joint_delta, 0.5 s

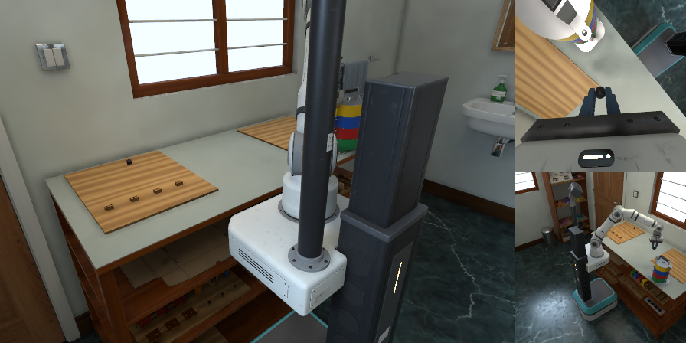R joints 49 27 84 0 69 -100, 437 -435 253, 0 0 -100, -77 64 0, 18. Torso joints 484. Base. Camera -424 579 541, 69 -57 -43, -64 -77 -1

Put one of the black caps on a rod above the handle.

R590553386502559370492 B500500500
